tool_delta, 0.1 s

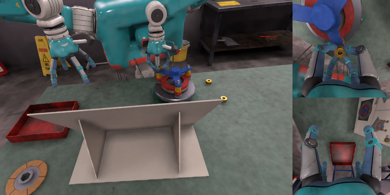R -267 266 466, 0 100 1, -67 1 -74, 126, tips 0 -73 123, 72 0 123, 0 72 123, -72 0 123. L 21 347 609, 0 100 1, -5 1 -100, 19, tips 0 17 122, 22 0 122, 0 -16 123, -12 0 122. Base. Camera 490, -6 64 76, 100 9 0

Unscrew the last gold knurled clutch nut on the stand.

R501500500500500500500 L506505500499501442485t500472480i461500469m500539467r536500467 B500500500
